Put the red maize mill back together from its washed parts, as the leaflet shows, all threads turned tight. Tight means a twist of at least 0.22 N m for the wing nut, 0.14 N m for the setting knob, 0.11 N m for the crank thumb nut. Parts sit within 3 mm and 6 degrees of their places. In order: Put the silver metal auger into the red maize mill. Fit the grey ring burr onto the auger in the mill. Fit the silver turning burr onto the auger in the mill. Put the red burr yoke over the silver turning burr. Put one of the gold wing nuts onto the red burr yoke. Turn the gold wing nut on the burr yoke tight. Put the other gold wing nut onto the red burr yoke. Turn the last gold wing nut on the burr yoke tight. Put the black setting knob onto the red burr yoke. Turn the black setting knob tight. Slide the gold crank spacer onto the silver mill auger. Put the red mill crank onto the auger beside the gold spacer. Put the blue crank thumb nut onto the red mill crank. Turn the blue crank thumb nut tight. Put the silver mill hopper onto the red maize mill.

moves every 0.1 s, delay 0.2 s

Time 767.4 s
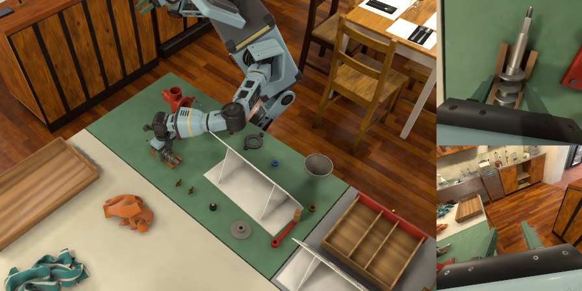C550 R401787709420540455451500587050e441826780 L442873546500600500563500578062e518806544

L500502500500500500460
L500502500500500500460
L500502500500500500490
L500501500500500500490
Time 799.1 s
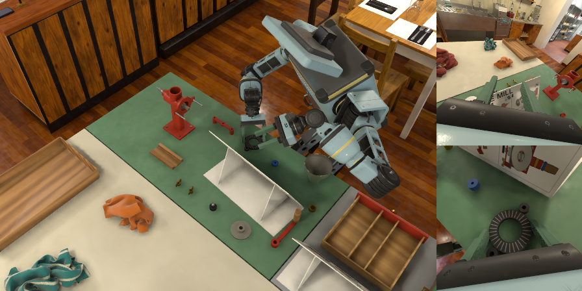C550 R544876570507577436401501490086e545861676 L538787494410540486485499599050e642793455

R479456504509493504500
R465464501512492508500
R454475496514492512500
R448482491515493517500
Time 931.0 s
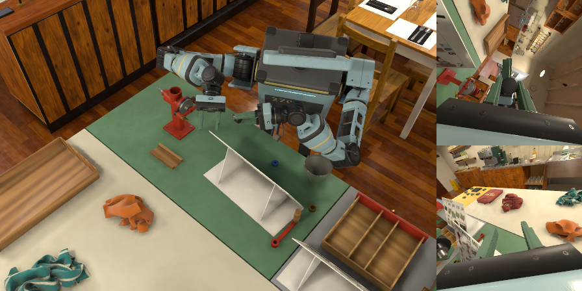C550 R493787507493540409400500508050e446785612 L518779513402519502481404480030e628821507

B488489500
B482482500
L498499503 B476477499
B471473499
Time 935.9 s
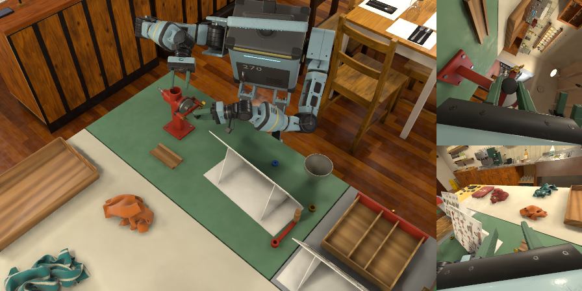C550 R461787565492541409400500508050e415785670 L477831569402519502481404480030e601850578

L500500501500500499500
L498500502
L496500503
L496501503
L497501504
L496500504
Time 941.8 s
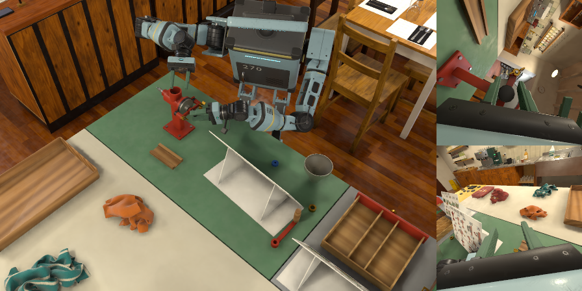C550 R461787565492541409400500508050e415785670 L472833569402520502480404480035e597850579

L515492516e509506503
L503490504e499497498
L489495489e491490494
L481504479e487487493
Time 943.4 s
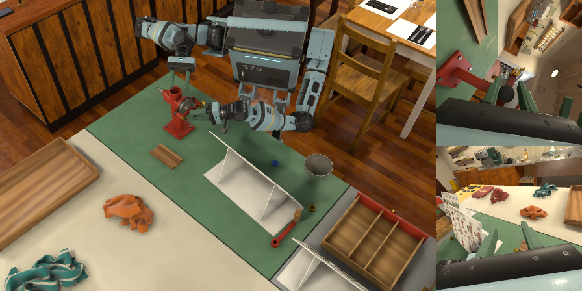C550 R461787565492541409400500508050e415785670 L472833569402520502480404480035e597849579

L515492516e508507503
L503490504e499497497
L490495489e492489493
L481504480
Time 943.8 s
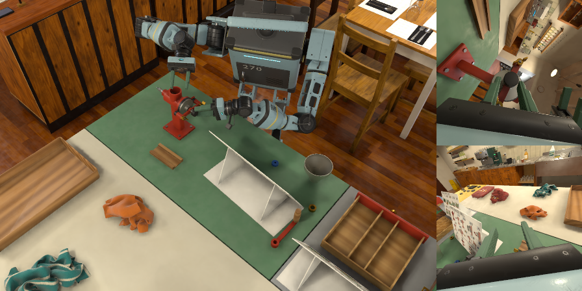C550 R461787565492541409400500508050e415785670 L477829574402519501481404480036e600852580

L484509482
L495511494
L508506510
L519496521
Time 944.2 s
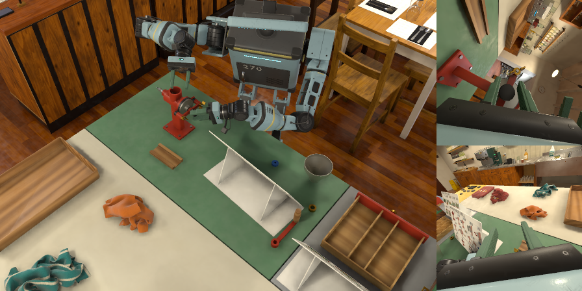C550 R461787565492541409400500508050e415785670 L472833569402520502480404480036e597849579

L516490519
L506488509
L494493495e496490493
L487501486
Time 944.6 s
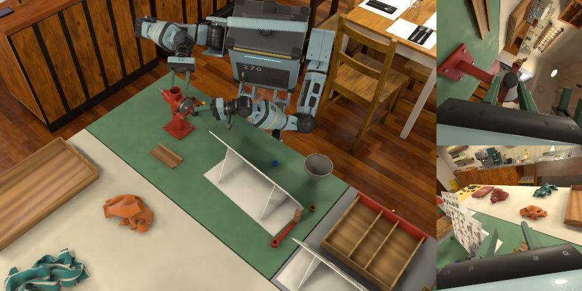C550 R461787565492540409400500508050e415785670 L477829574402519501481404480036e599853580

L489501487
hold
L496497495
hold
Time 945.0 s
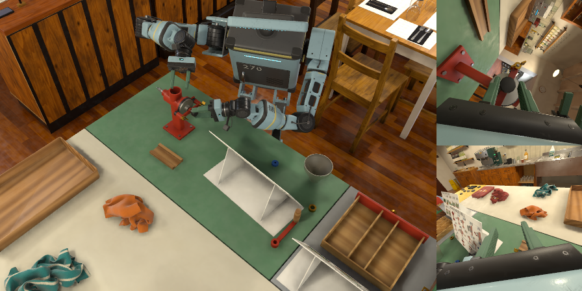C550 R461787565492540409400500508050e415785670 L474831571402521503479404480037e598849578

hold
L498499500
L498502503500499502463
L498502504
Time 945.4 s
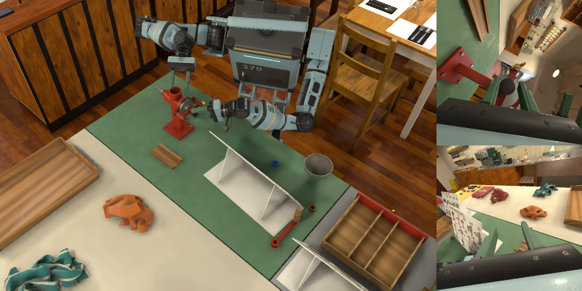C550 R461787565492540409400500508050e415785670 L474831571402521502479404480036e598849578

hold
hold
L498500503499500501500
L498499503495500505500
L498499503491500509500
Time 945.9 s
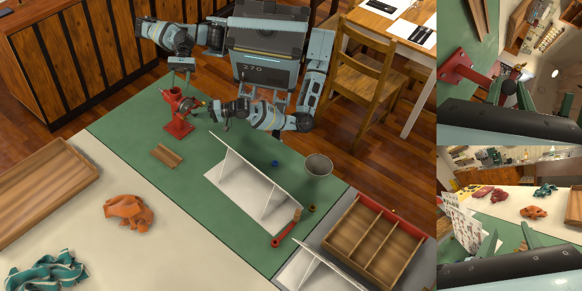C550 R461787565492541409400500508050e415785670 L474831571402520501480404480030e597850579

L499499503492500507500
L499499503496501503500
hold
hold
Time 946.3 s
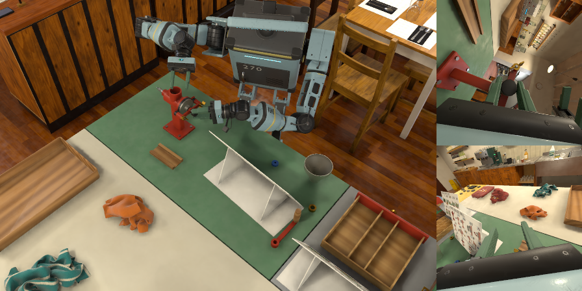C550 R461787565492541409400500508050e415785670 L473831571401512499488401488030e599853581

L500500501500500500500
hold
hold
hold
L500500500
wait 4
L500500500500500500520
hold
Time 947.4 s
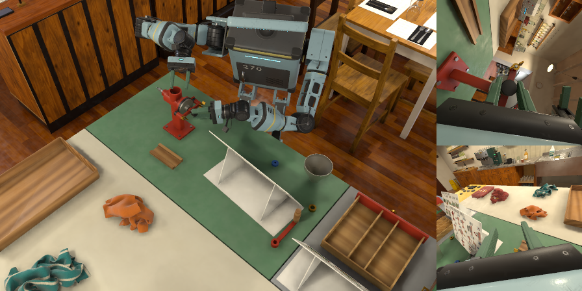C550 R461787565492541409400500508050e415785670 L473831571401512500488401488030e599853581

hold
hold
L507500497499500500500
L520499490
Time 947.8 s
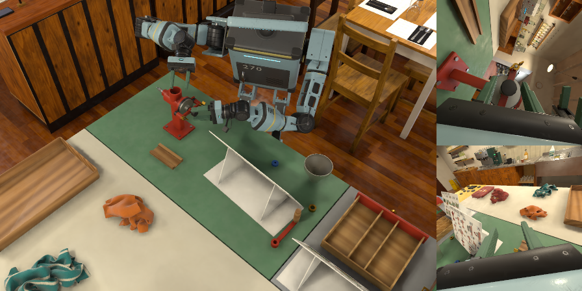C550 R461787565492541409400500508050e415785670 L473831571401512500488401488050e599853581

L533500481498499500500
L542501473495497498500e541494488
L546503468493495496500e545492488
L548504466492493495500e545492491
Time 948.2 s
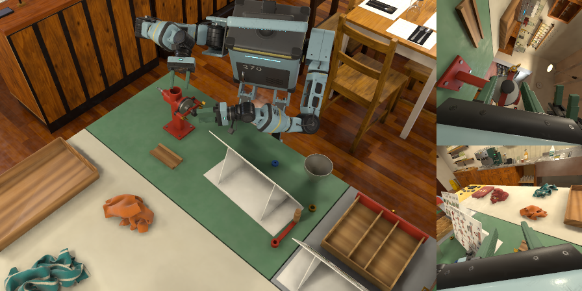C550 R461787565493541409400500508050e415785670 L484831565401513498488401491050e611852577

L548504465491492494500e543491494
L547503464489492492500e541488496
L546503463488492491464e538485496
L545502461487492490500e536482496
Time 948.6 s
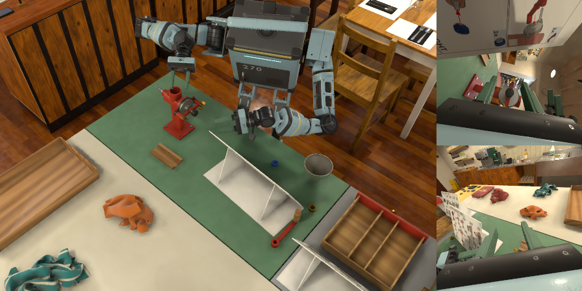C550 R461787565493540409400500508050e415785670 L505833550403520485480402502050e631848574

L543500460486492488500e532479496
L542497459485492487500e527477495
L540496457486493486500e524475494
L539495455486493484500e519474494
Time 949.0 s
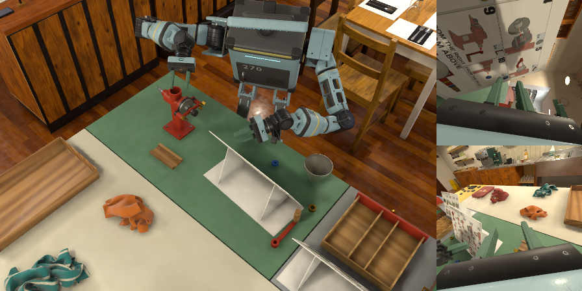C550 R461787565493540409400500508050e415785670 L525833533410531468462409518015e645839573

L537493455485495483500e515473494
L536493455486496483500e512473494
L536493455487497482500e509474494
L537494455487498481500e507476495
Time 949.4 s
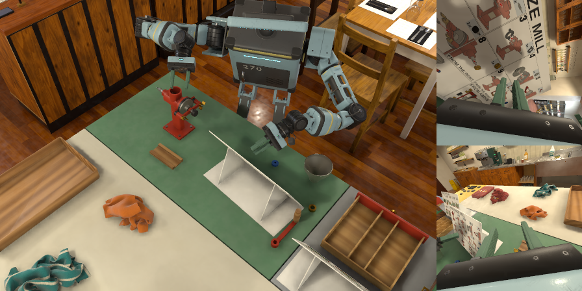C550 R461787565492541409400500508050e415785670 L542831513423542453440427533014e652827570

L538497456487499481500e505477495
L540499456488501481500e504481496
L540501457489502481500e502484497
L541503458491503481500
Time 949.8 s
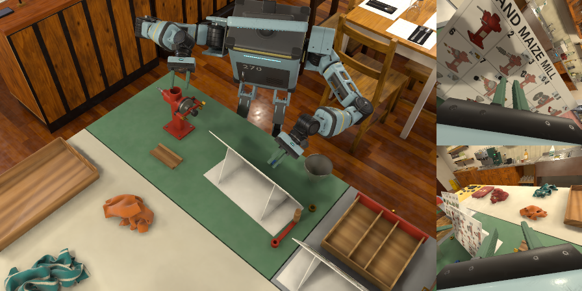C550 R461787565492541409400500508050e415785670 L559829493437552442422454543014e655817568

L541505459492504482500
L541508459492505483500
L536510461493504485500
L529511465495504489500
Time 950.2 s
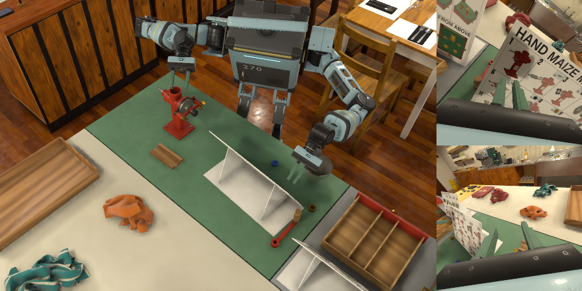C550 R461787565492541409400500508050e415785670 L578830475449560438417483553014e653812566

L516513471497503492500
L501515477
L493513485
hold
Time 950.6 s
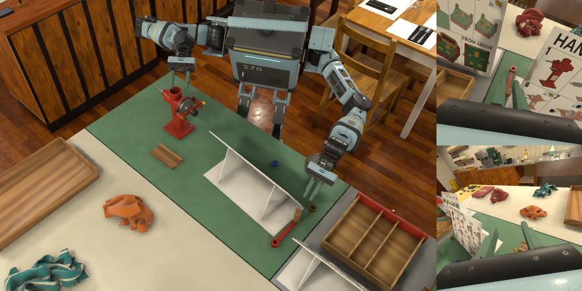C550 R461787565492541409400500508050e415785670 L588836460455564437418499558014e645811563

L499501499
L501500500
hold
L498505499500499499500
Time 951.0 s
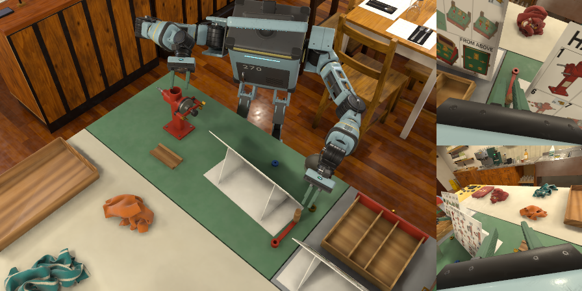C550 R461787565492541409400500508050e415785670 L587838458455564437418500558014e642812562

L495512498500498499500
L491514498500498499500
L487511499
L484506504
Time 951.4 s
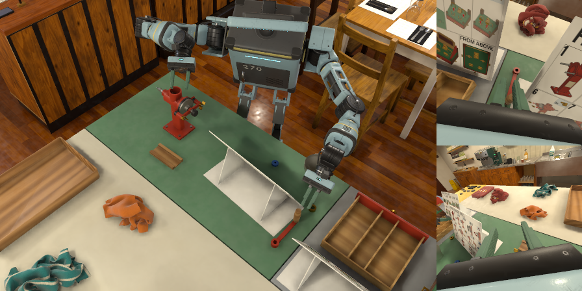C550 R461787565492541409400500508050e415785670 L585842457457564436417500556014e640813562

L483503511
L484500515
L484500517
L484500517
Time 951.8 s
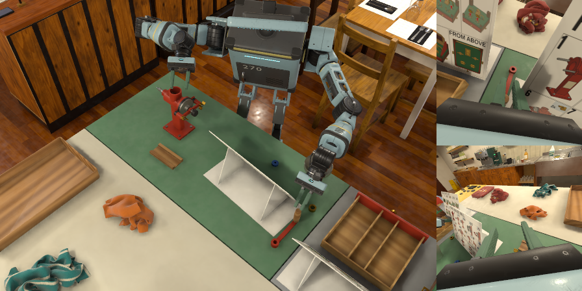C550 R461787565492541409400500508050e415785670 L578844460458564436417501556014e640814562

L484500517
L484500517
L484500516501500500500
L488500512
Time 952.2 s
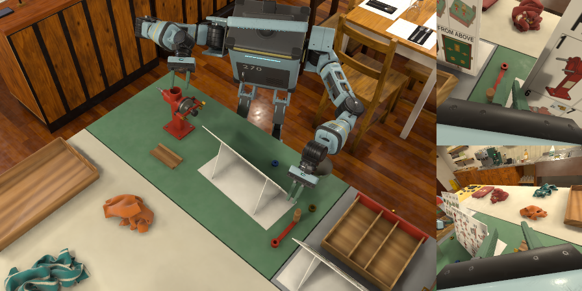C550 R461787565492541409400500508050e415785670 L571844467458564436417501556014e642815563

L494500506
hold
hold
L509490508
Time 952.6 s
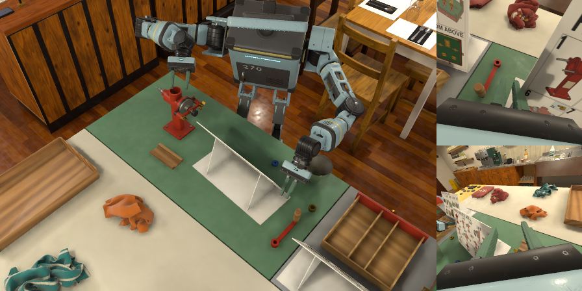C550 R461787565492541409400500508050e415785670 L567844471458564436417501555014e642816563

L518478516499500501500
L522466523498499501500
L522460528497498502500e534486512
L519455531496497503500e534483514
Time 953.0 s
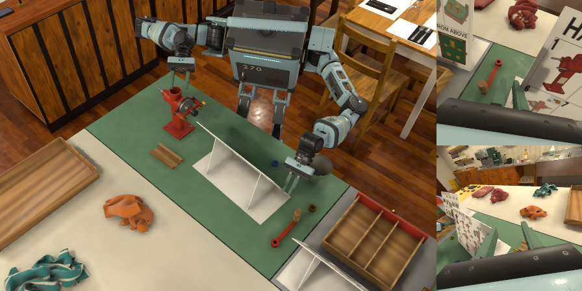C550 R461787565493541409400500508050e415785670 L572838476458564435417501555014e652813565

L517455533496497503500
L518457534495497503500
L520460536495497503536
L522462539495497503500
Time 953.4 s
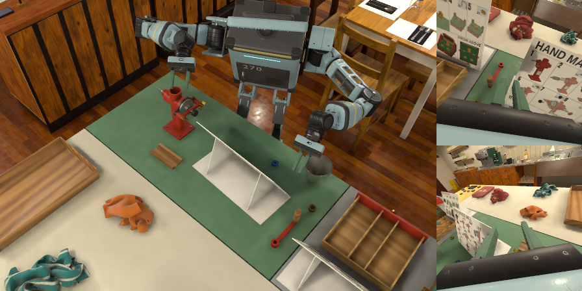C550 R461787565493540409400500508050e415785670 L580818490458557429414500551014e666807572

L524465541494497503500
L524467542494497503500
L523469543495497503500e527487527
L519472542496497503500e524486526
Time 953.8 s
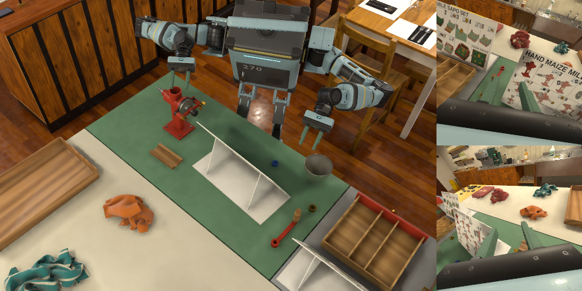C550 R461787565493540409400500508050e415785670 L590802507459548422412501547050e679803582

L514476540497498503500
L510481534498498502500
L507486526498499501500
L503492514499500500500
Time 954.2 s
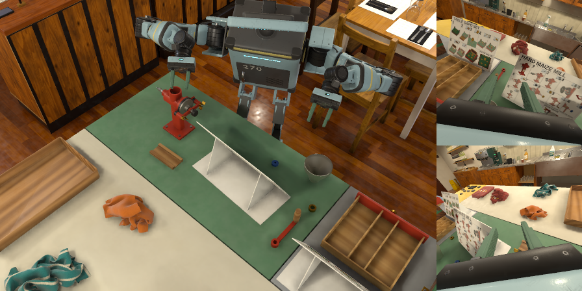C550 R461787565493540409400500508050e415785670 L598790525461542418410499543050e687798592

hold
hold
hold
hold
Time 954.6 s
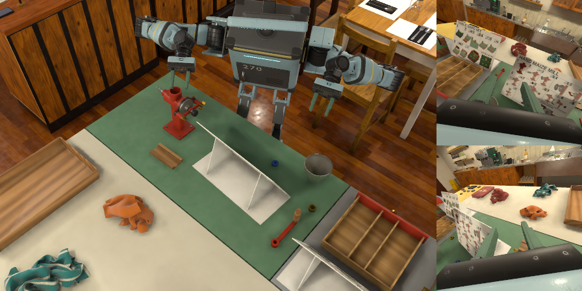C550 R461787565492541409400500508050e415785670 L599787530461541417409500542050e688797594

B502502500
B506507500
B511512500
B516516500
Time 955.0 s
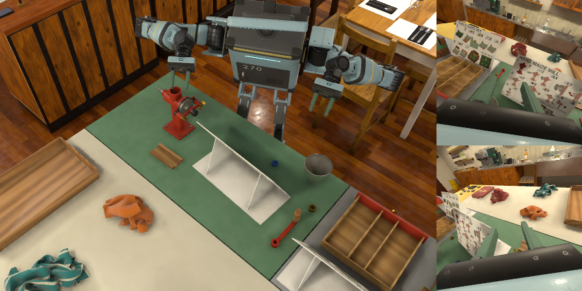C550 R462787565493540409400500508050e416785669 L600787530461541417410500543050e689797592

B520521500
B524525500
B527528500
B530530500
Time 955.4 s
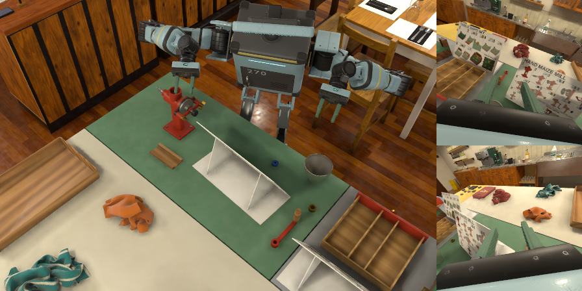C550 R468787554493540409400500508050e423785659 L606787519461541417410500543050e695797582

B532533500
B533535501
B534536501
B535537500
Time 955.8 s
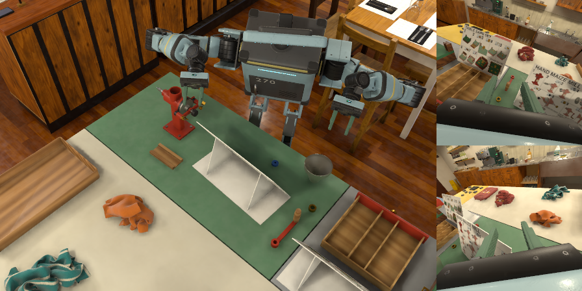C550 R479787536493541409400500508050e433785641 L617787501461541417409500542050e706797565

B535537500
B535536500
B533534500
B531532500
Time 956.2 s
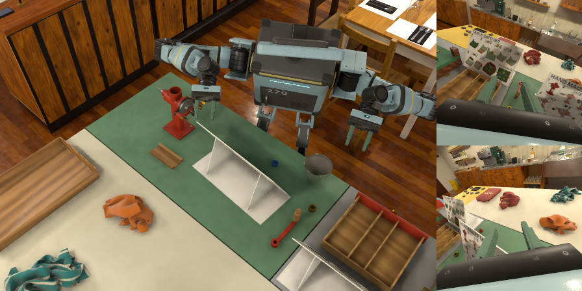C550 R491787517493541409400500508050e445785622 L629787482461541417409500542050e718797546

B529530501
B526527500
B522523500
B518519500
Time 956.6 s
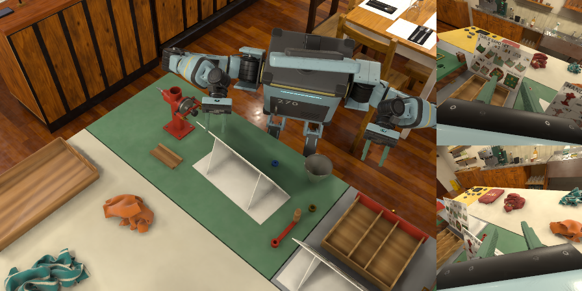C550 R501787501493541409400500508050e455785606 L639788466461541417409500542050e728797530

B515515500
B510510500
B505506500
hold
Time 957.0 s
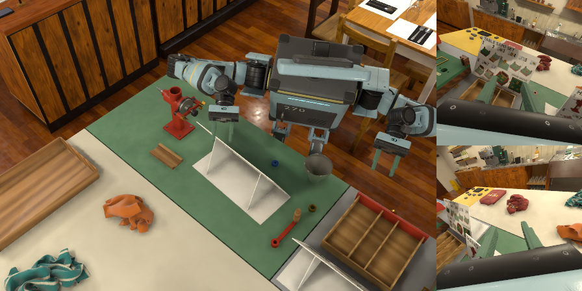C550 R506787493493541409400500508050e459785598 L644788458461541417409500542050e733797522

hold
hold
hold
hold
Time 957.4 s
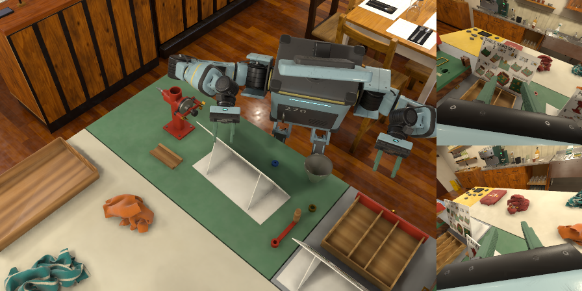C550 R506787493493540409400500508050e460785598 L644787458461541417409500542050e733797522

hold
hold
R512510500510503500503
R526520500520506501500
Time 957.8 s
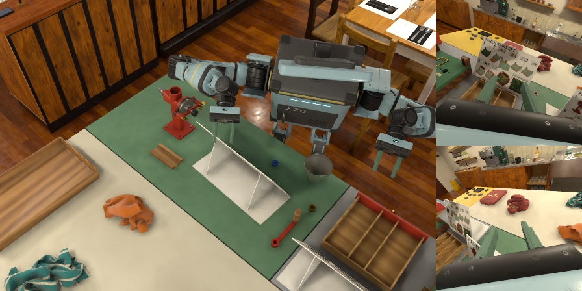C550 R506787493493541409400500508050e460785598 L644787458461541417409500542050e733797521

R538525500524507502500
R544529500525508501500e527462440
R548531500523507501500
R549531499520506500500
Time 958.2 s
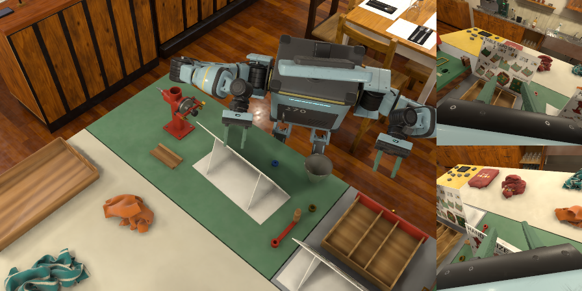C550 R521798493484568428402495517053e467772576 L644787458461541417409500542050e733797521

R549533498517505499500
R550533496514504499500e540492450
R550533494511503499500e541496455
R549532494508502498500e541503459
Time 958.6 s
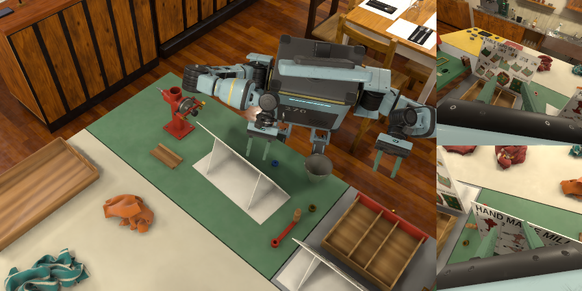C550 R543812492480584450403490523053e484765551 L644787458461541417409500542050e733797521

R549533493506501498500e540509462
R549534491504500497500e540512466
R548535489
R546535488500499497500
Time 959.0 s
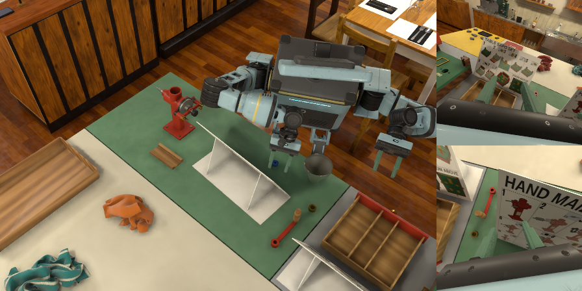C550 R565827488481590460403490524053e503768534 L644787458461541417409500542050e733797521

R545536486499499496500
R543539484498499496500
R541541483497499497500
R537542482496498497500e534525487
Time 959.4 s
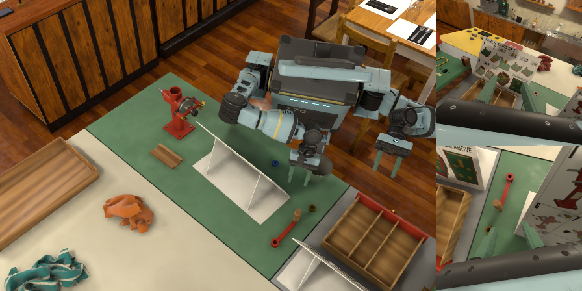C550 R585843483485590459403495523053e520778523 L644787458461541417409500542050e733797521

R531543484496498497500
R523543487497499497500
R512538492498499498500
R503529496
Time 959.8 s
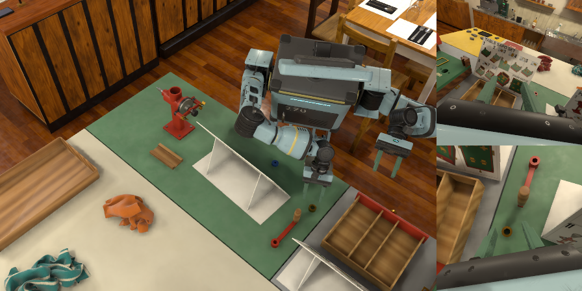C550 R599862476489589456402499522053e534790518 L644787458461541417409500542050e733797522

R499516499
R499506500
hold
hold
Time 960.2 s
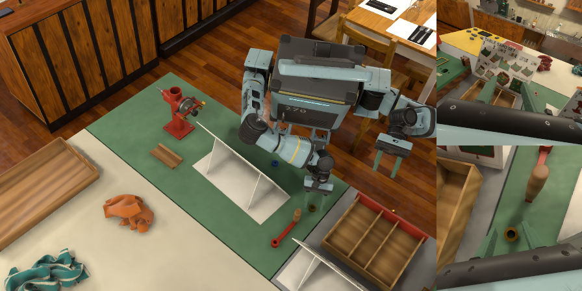C550 R600871475490588454402500521053e535795517 L644787458461541417409500542050e733797522

R500503503
R501508505
R501513504
R501514501
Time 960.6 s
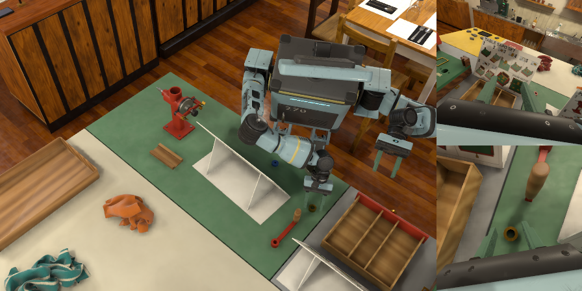C550 R600872476490588454402500521053e535796517 L644787458461541417409500542050e733797522

R500509500499500500500
hold
R500500500
R500500500501500500460
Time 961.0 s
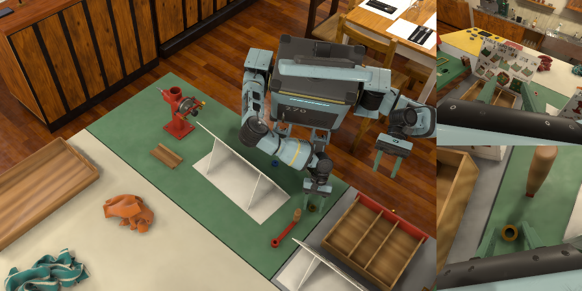C550 R601876477490588453402500521053e536799517 L644787458461541417409500542050e733797522

R500500500500500500460
R500500500500500500460
R500500500500500500464
hold
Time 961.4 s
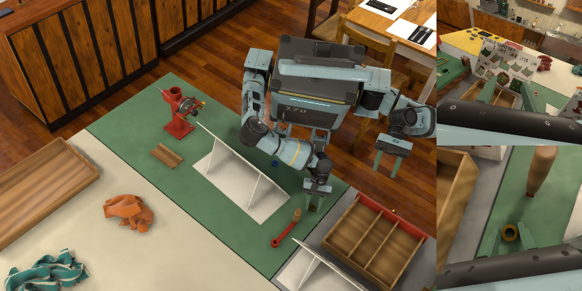C550 R601876477490588454402500521031e536799517 L644787458461541417409500542050e733797522

hold
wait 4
R500484500e499486500 L485506498505503498490
R498466499499498500500 L469513497512507496500
R492452495496495501500 L457520496517510494500
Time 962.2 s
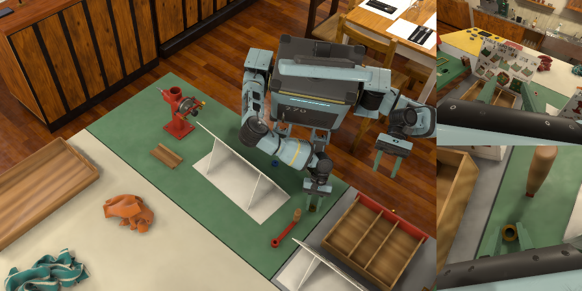C550 R601873477490588454402500521030e536797517 L642788458460543419410499544048e731797519

R485445492494493501500 L452525496520512492500
R481443491492491501500 L454533498522514491500
R478444490491491501500e469466514 L458538499522514491500
R475445491491492501500e469467517 L462543499521512491500
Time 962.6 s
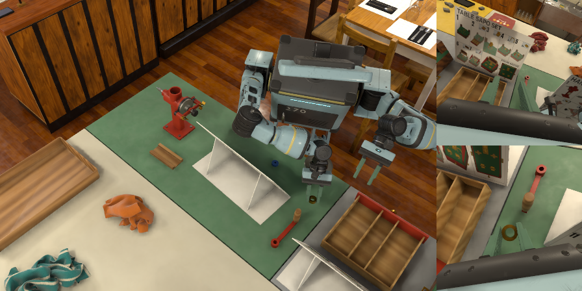C550 R595850474494583445401501511030e526783520 L622800456454569444419494558040e714798502

R471447492491493501500e464470521 L465546500520511490500
R466450494491494501500 L467548500518510490500
R462452496491495501500 L467547499515508490500
R458456498490496501500 L467548497512506490500
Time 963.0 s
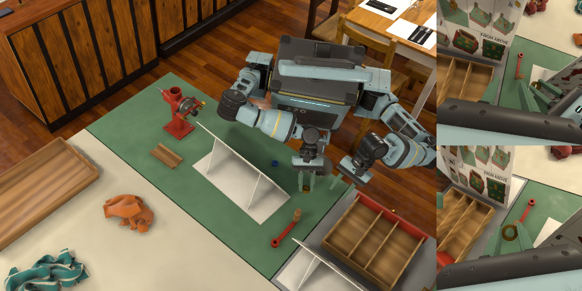C550 R582827470500575434400500500030e510770529 L606820456459588476429485568040e696801492

R455459499490497501500e457488534 L466547496510504490500
R453461500491498501500e459490537 L464544495506502489500
R451463502491499500500e460496539 L461542494503500489500
R449466505491501500500e461503540 L459540492500499490500
